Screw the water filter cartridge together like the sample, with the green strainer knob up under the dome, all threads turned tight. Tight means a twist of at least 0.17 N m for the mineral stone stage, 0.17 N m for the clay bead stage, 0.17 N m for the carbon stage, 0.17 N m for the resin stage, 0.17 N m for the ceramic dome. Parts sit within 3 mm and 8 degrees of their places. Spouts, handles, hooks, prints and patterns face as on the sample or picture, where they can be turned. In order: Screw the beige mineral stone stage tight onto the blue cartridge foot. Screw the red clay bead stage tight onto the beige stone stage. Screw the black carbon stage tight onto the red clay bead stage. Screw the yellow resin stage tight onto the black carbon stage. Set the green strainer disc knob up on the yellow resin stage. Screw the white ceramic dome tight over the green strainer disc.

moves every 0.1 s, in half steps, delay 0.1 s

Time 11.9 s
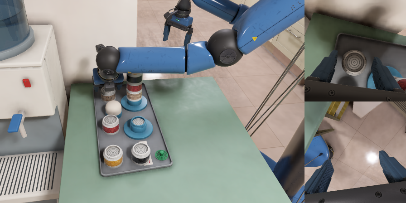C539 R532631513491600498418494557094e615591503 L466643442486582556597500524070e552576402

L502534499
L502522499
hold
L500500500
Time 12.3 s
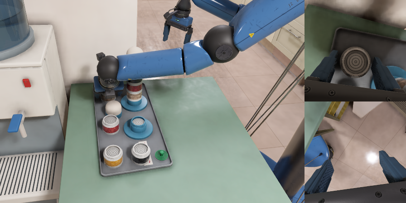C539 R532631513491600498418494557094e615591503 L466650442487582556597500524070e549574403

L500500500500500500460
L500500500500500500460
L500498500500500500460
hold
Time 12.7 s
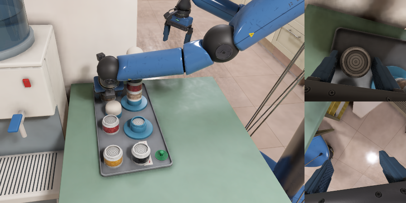C539 R532631513491600498418494557094e615591503 L466650442486582556597500524055e549574403

L500500500500500500460
L500500500500500500490
L500498500500502500490
L500484500500504500490
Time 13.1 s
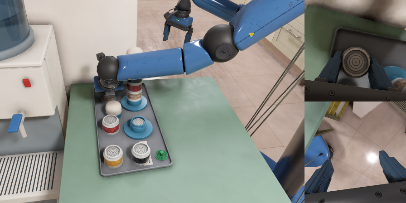C539 R532631513491600498418494557094e615591503 L466650442487582556597500523054e548573403

L501466497500508500500
L506442491497514499500
L510422479497518499500
L517434449500518500500
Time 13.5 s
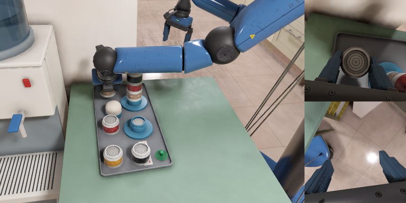C539 R532631513491600498418494557094e614591503 L467638439492583555599500514054e550575401

L524456420500518500500
L534476406499520498500
L545488404499520498500
L559492414502520499500
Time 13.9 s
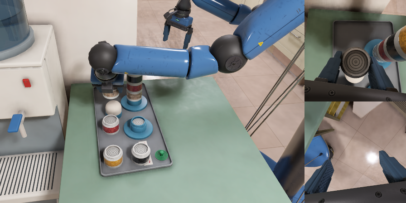C539 R532631513491600498418494557094e615591503 L473632423499583556600500501054e552577395

L572494424502520499500
L583500437499520498500
L583510448500520500500
L564528463502518499500
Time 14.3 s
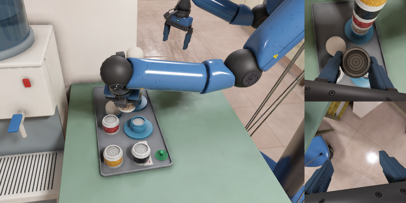C539 R532631513491600498418494557094e615591503 L491631406508583555599501485054e565585389

L540540477503518498500
L520536490502516499500
L508526497500512500500
L502512499
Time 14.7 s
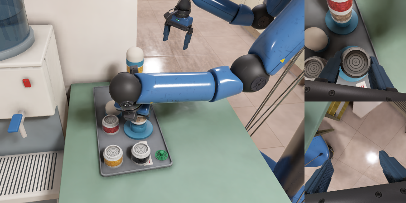C539 R532631513491600498418494557094e615591503 L497638403515582555597500474054e566586388

hold
L502498499
hold
L500498500502500499500
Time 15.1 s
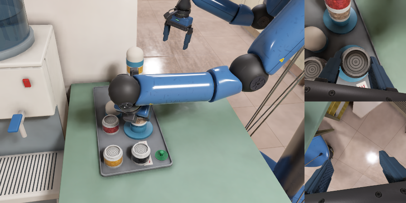C539 R532631513491600498418494557094e615591503 L497639402515582555596500473054e565585388

L498496501506500498500
L499492503511500498500
L502496503514500496500
L503502501514500496500
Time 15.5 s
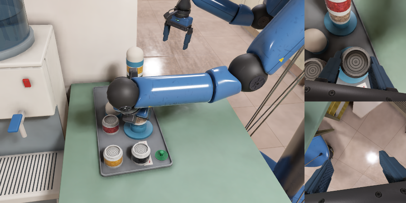C539 R532631513491600498418494557094e615591503 L497639403517578561596500473054e564584386

hold
hold
hold
hold
L499500503
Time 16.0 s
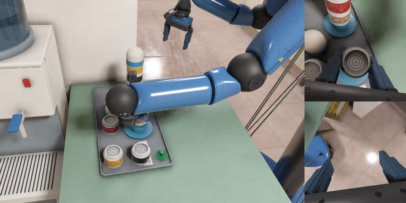C539 R532631513491600498418494557094e615591503 L497639403518575563596500473054e563584385

L501502504
L501504502
L500506500
L500508500
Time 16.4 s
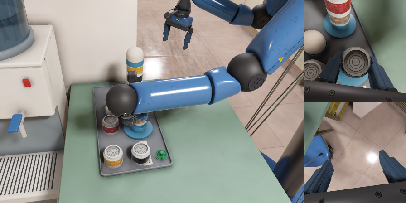C539 R532631513491600498418494557094e615591503 L497640403518575563596500473054e563584386

L500510500
hold
L500510500501500497514
hold
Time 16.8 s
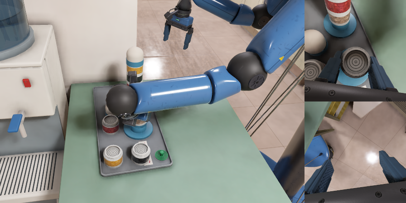C539 R533631513491600498418494557094e615591503 L497640403517576563596500473054e563583385

L501510502500500500500
hold
L501508502
hold
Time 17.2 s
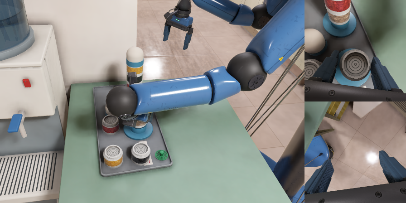C539 R533631513491600498418494557094e615591503 L497641403518576563596500473068e563584386

L502498499498500501500
L502500499486500504500
L502504499471500507500
L499504498457500511500
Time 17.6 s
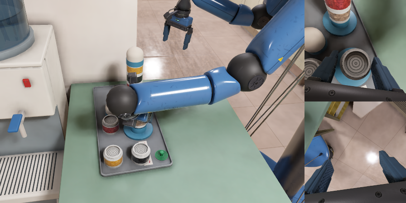C539 R532631513491600498418494557094e614591503 L497641403517578560596500473068e564584386

L498504497448500515500
L498504494446500516500
L500504493446500516500
L499502496454500513500
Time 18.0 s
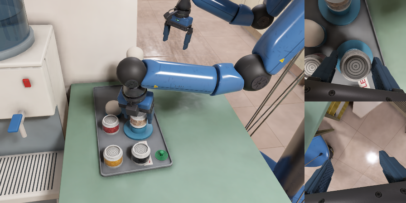C539 R532631513491600498418494557094e614591503 L496642402508596527596500473068e571589394

L499500496466500510500
L498500497482500505500
L500500500494500502500
hold
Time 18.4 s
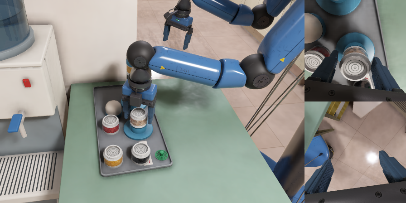C539 R532631513491600498418494557094e615591503 L496643401500600500596500473068e576591399

hold
L500500500500500500460
L500500500500500500460
L500500500500500500460
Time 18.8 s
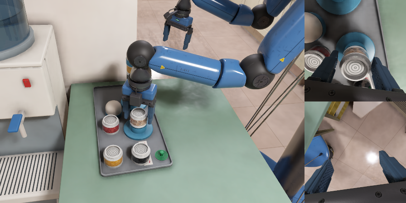C539 R532631513491600498418494557094e615591503 L496643401500600500596500473064e576591399

L502500499500500500460
L502500499500500500490
L500500500500500500490
L500500500500500500490
L500502500
L500506500500506500500
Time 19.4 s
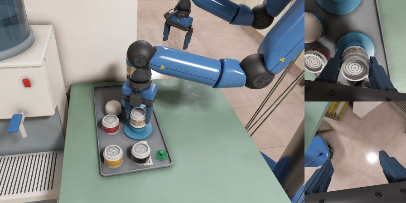C539 R532631513491600498418494557094e615591503 L496643401500600500596500473054e576591399

L500506500500530500500
L500506500500560500500
L500506500500586500500
L500506500500602500500
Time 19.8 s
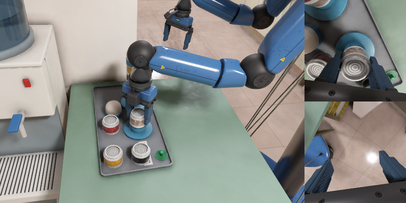C539 R533631513491600498418494557094e615591503 L496643401500600500577500437054e576591399

L500506500500608500500
L498506501500608500500
L498506501500610500500
L498506501500610500500
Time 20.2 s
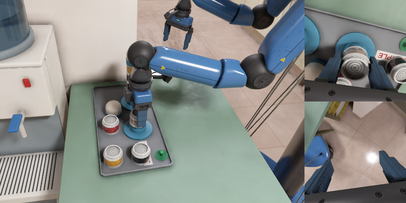C539 R533631513491600498418494557094e615591503 L496643401500600500506500400054e576591399

L499506503500610500500
L499504503500610500500
L499504503500610500500
L501504502500610500500
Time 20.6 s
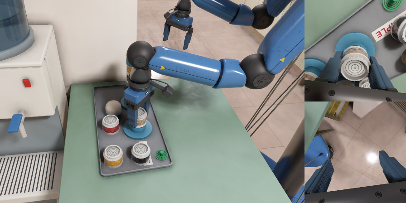C539 R532631513491600498418494557094e615591503 L496643401500600500438500421054e576591399

R500500500 L501504502500610500500
L501504502500610500500
L503504501500610500500
L503504501500610500500
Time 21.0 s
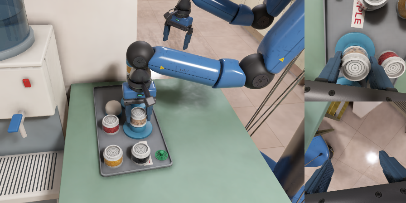C539 R532631513491600498418494557094e615591503 L496643401500600500400500493054e575591399

L503504501500610500500
L503504501500610500500
L503504498500610500500
L503504498500606500500
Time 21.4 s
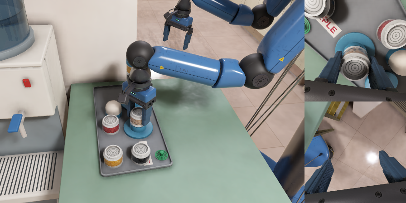C539 R532631513491600498418494557094e615591503 L496643402500600500428500569054e575591399

L503504498500590500500
L501504497500570500500
L501504497500540500500
hold
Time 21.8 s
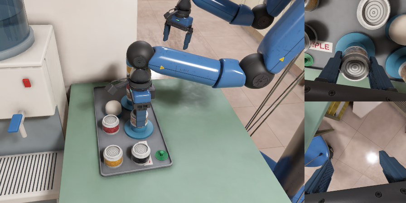C539 R533631513491600498418494557094e615591503 L496643402500600500481500598054e576591399

hold
L499500498
hold
L500500500
hold
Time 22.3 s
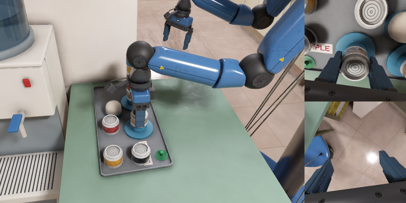C539 R532631513491600498418494557094e615591503 L496643402500600500483500599054e576591399

L500500500500500500512
hold
hold
hold
L500500500500498500500
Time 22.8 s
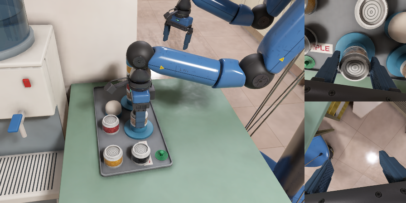C539 R532631513491600498418494557094e615591503 L496643402500600500483500599066e575591399

L502500499500476500500
L502502499500444500500
L502502499500418500500
L502500499500402500500
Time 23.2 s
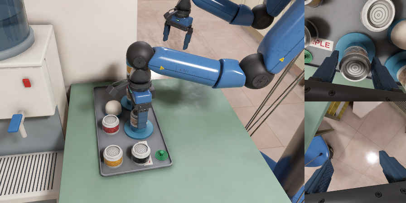C539 R532631513491600498418494557094e615591503 L496644401500600500463500593066e576591399

L500498500500394500500
L500498500500394500500
L500498500500394500500
L500500500500394500500
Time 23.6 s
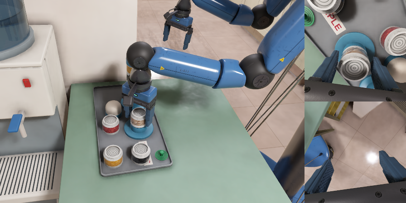C539 R532631513491600498418494557094e615591503 L496643401500600500405500530066e576591399

L500500500500394500500
L500498500500394500500
L500498500500394500500
L500500500500392500500
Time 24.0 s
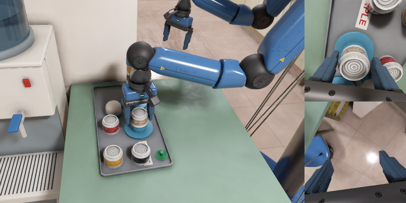C539 R532631513491600498418494557094e615591503 L496643401500600500413500451066e576591399

L502500499500392500500
L503498501500394500500
L500498500500394500500
L500500500500394500500
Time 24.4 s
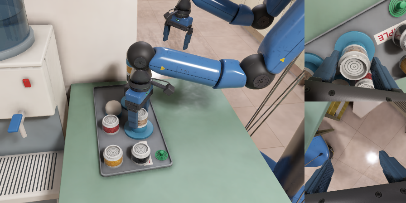C539 R532631513491600498418494557094e615591503 L496643401500600500467500405066e576591399

L500500500500394500500
L500498500500392500500
L500498500500392500500
L500498500500394500500
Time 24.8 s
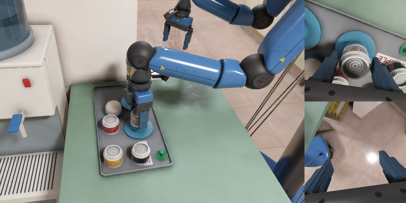C539 R532631513491600498418494557094e615591503 L496643401500600500547500412066e576591399

L500500500500406500500
L500500500500420500460
L500498500500450500460
L500498500500482500460
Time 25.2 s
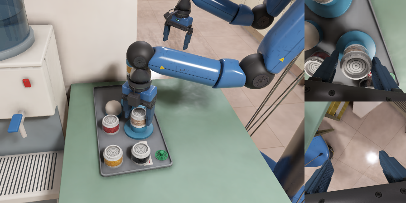C539 R532631513491600498418494557094e615591503 L496643401500600500595500470066e576591399

L502500499500498500460
L503500501500502500490
L503500501500526500490
L500502500500556500490
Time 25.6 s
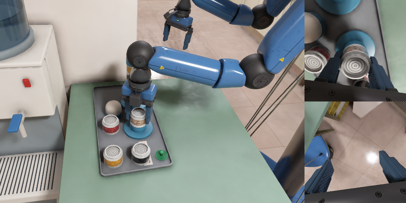C539 R532631513491600498418494557094e615591503 L496643401500600500596500473054e576591399

L500504500500584500500
L500504500500604500500
L500506500500612500500
L502508499500612500500
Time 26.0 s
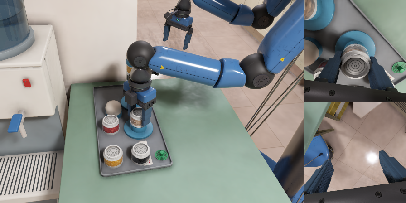C539 R533631513491600498418494557094e615591503 L496643402500600500556500417054e576591399

L502508499500614500500
L501510497500614500500
L501512497500612500500
L502514496500612500500
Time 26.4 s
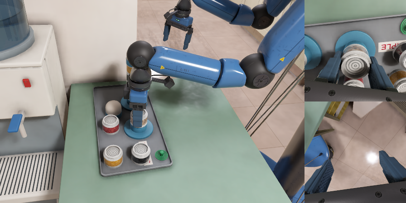C539 R533631513491600498418494557094e615591503 L496643402500600500473500404054e576591399

L502514496499614498500
L501516494499614498500
L501518494500612500500
L501518494500612500500
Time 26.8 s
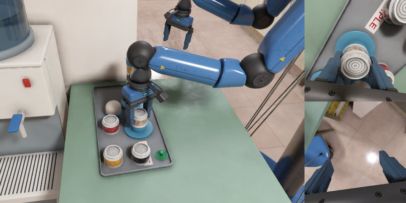C539 R533631513491600498418494557094e615591503 L496643402500600500414500449054e576591399

L499520496499614498500
L498522494498614501500
L498522494500612500500
L498524494497612499500
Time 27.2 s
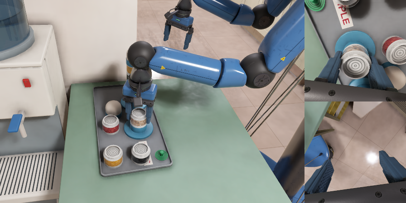C539 R533631513491600498418494557094e615591503 L497644402500600501409500542054e575591399

L498524494498604501500
L497524495500592500500
L497524495500574500500
L497524495498558501500
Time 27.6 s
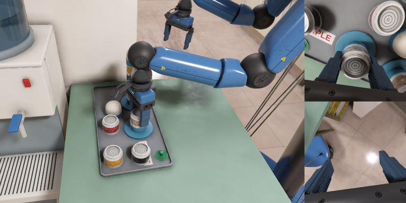C539 R533631513491600498418494557094e615591503 L497644402500600500462500593054e576591399

L497524495498536501500
hold
L495524496500502500500
hold
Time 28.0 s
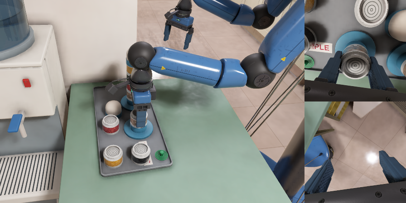C539 R533631513491600498418494557094e615591503 L497644402500600500483500599054e575591399

hold
L496516498
L496506498500500500512
L498502497
hold
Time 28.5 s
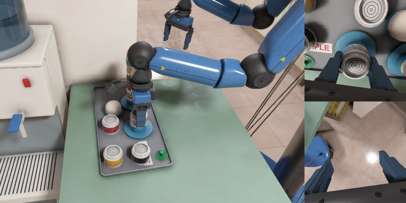C539 R533631513491600498418494557094e615591503 L496644402500600500484500599054e576591399

hold
L500500500498498501500
L500498500498476501500
L500498500500446500500
